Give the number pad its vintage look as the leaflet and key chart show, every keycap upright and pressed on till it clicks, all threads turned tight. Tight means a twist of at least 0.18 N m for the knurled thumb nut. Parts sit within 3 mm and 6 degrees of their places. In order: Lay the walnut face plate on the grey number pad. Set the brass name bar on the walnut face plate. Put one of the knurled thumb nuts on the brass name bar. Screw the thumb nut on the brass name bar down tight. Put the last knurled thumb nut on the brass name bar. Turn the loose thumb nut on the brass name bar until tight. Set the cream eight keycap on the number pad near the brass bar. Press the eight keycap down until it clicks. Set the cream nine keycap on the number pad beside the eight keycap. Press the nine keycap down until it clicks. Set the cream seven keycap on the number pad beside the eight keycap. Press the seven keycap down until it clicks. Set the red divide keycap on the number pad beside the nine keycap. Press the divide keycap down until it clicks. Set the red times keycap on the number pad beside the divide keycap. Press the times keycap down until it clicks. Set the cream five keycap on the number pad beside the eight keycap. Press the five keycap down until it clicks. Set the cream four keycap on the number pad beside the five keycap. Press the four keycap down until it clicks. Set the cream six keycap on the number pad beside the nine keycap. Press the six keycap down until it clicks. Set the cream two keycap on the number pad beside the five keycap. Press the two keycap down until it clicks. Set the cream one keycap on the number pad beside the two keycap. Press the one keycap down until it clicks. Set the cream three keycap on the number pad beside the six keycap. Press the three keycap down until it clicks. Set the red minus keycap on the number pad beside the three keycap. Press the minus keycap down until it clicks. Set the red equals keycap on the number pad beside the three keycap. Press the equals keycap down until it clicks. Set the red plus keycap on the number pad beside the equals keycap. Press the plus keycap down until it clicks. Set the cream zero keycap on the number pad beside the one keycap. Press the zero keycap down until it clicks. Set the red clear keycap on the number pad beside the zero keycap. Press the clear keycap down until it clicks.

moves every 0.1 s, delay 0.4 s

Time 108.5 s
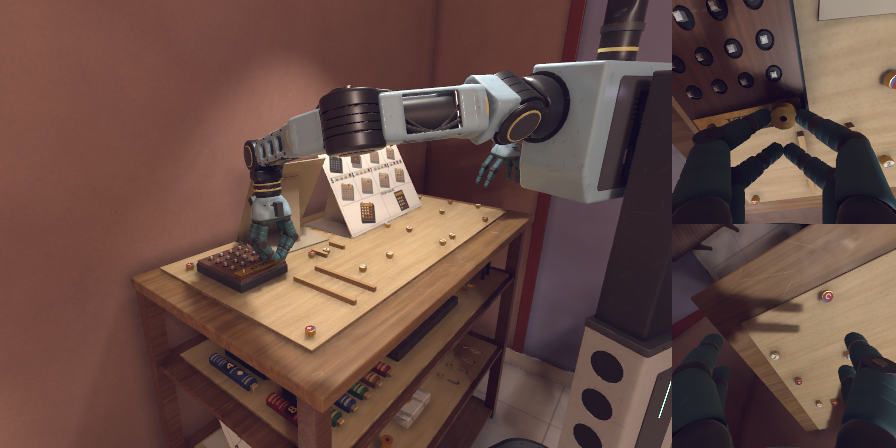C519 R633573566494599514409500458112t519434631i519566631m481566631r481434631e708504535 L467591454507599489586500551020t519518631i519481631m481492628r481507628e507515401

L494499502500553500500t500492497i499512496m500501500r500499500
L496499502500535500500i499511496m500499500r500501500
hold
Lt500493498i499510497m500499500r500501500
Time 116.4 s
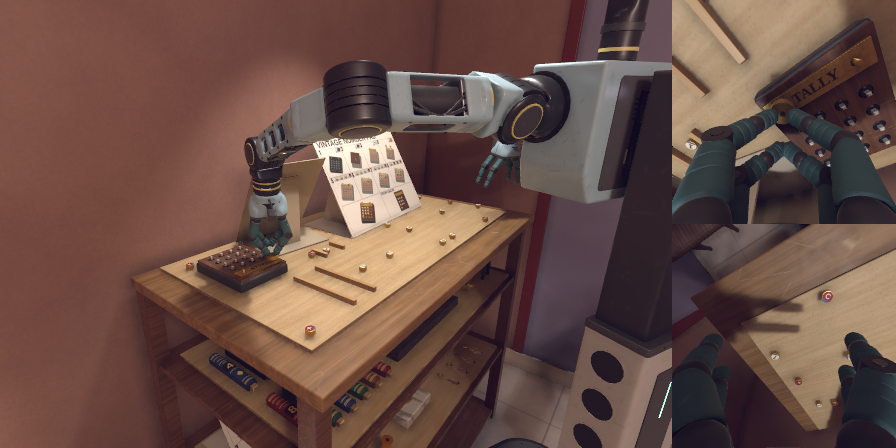C519 R633573566494599514409500458112t519434631i519566631m481566631r481434631e708504535 L463588462499599513401501486007t519510631i519487631m481495630r481505630e509507398

L508501489500577499500
L506501488500577499500
L504501487500577499500
L501501487500577499500
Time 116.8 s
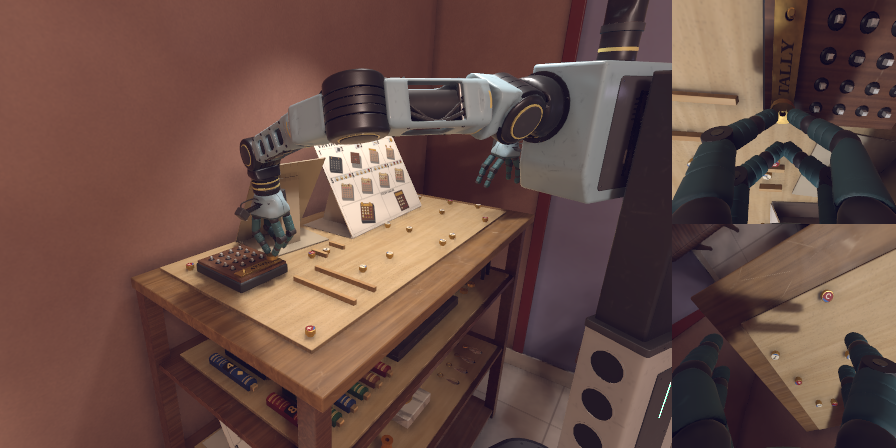C519 R633573566494599514409500458112t519434631i519566631m481566631r481434631e708504535 L467588461509599510425500567007t519510631i519487631m481495630r481505630e508510399

L498501487500578500500
L496501488500578500500
L494501489499577500500
L492501491499577500500
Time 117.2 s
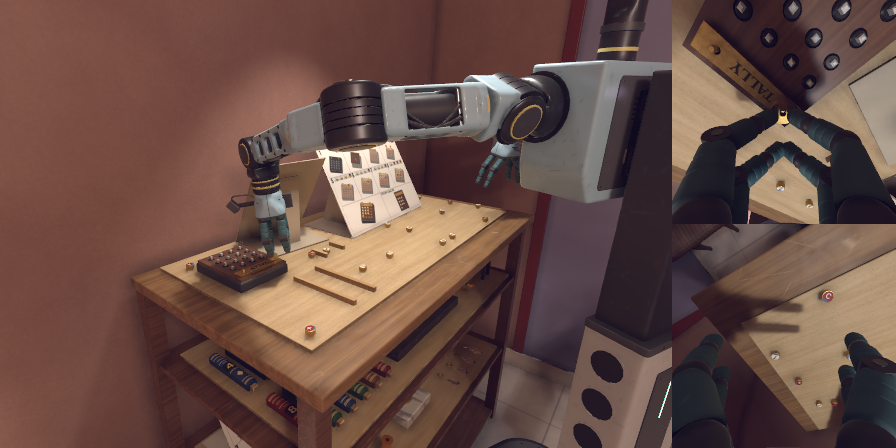C519 R633574566494599514409500458112t519434631i519566631m481566631r481434631e708504535 L468588458514599500502500600007t519510631i519487631m481495630r481505630e508513400

L491501493499575500500
L491501495499567500500
L492501497499555500500
L495501497499536500500
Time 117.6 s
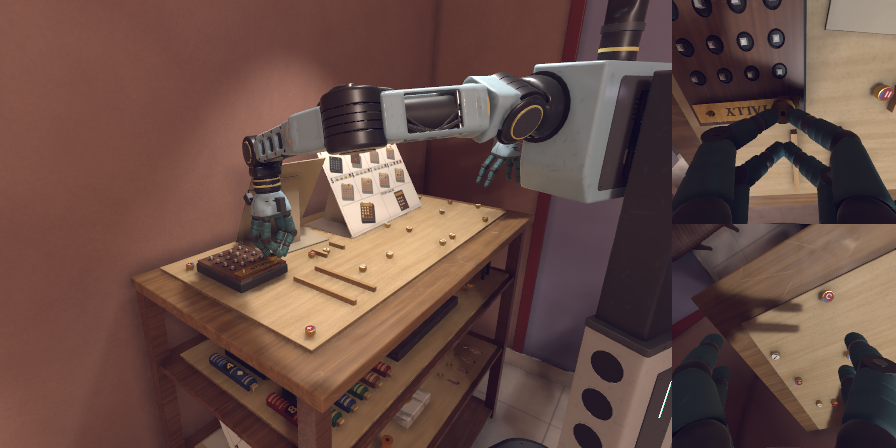C519 R634573566494599514409500458112t519434631i519566631m481566631r481434631e708504535 L467588455509599490578499563007t519510631i519487631m481495630r481505630e508515401

hold
hold
hold
L499501497500501500500
